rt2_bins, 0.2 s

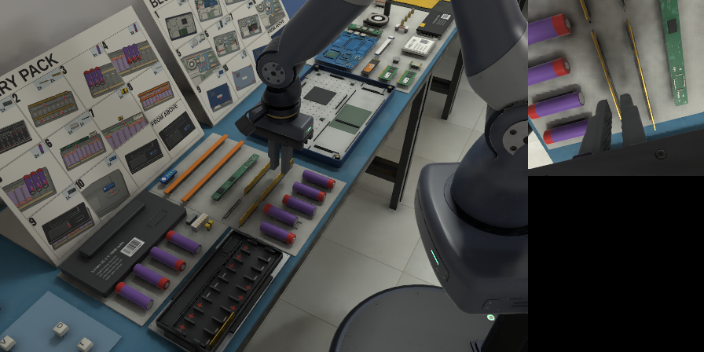R 413 -149 37, 0 0 -100, 84 -55 0, 13. Camera 464 591 687, -2 -74 -68, -100 4 -1

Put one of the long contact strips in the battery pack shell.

0 128 128 122 128 128 128 225
